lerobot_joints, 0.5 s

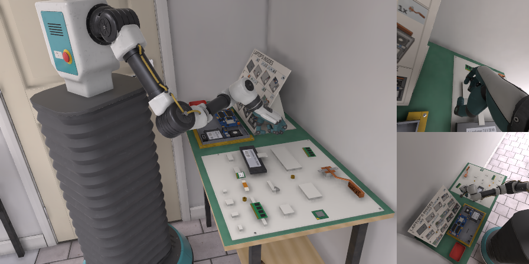R joints -5 35 96 0 -76 72, 384 -511 47, 1 0 -100, 45 -89 0, 22, tips 17 21 106, 17 73 108, 6 44 74, -10 40 66, -22 39 60. Torso joints 436. Base. Camera -605 -1017 642, 66 59 -46, 63 -77 -7
{"j1.pos": -5.2, "j2.pos": 35.3, "j3.pos": 96.2, "j4.pos": 0.0, "j5.pos": -75.8, "j6.pos": 71.5, "grip.pos": 23, "thumb_x.pos": 16.6, "thumb_y.pos": 21.2, "thumb_z.pos": 106.5, "index_x.pos": 17.0, "index_y.pos": 72.6, "index_z.pos": 107.8, "middle_x.pos": 6.4, "middle_y.pos": 43.9, "middle_z.pos": 74.1, "ring_x.pos": -9.5, "ring_y.pos": 40.3, "ring_z.pos": 65.7, "little_x.pos": -21.6, "little_y.pos": 39.0, "little_z.pos": 59.6, "t1.pos": 435.8, "forward.pos": 0.0, "left.pos": 0.0, "turn_left.pos": 0.0}

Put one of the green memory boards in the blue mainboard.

{"j1.pos": 2.2, "j2.pos": 45.8, "j3.pos": 74.8, "j4.pos": 16.6, "j5.pos": -53.5, "j6.pos": 51.4, "grip.pos": 23, "thumb_x.pos": 16.5, "thumb_y.pos": 21.1, "thumb_z.pos": 106.5, "index_x.pos": 16.6, "index_y.pos": 72.3, "index_z.pos": 108.2, "middle_x.pos": 6.5, "middle_y.pos": 43.9, "middle_z.pos": 74.2, "ring_x.pos": -9.6, "ring_y.pos": 39.9, "ring_z.pos": 65.0, "little_x.pos": -21.4, "little_y.pos": 39.1, "little_z.pos": 59.1, "t1.pos": 435.8, "forward.pos": 0.0, "left.pos": 0.0, "turn_left.pos": 0.0}
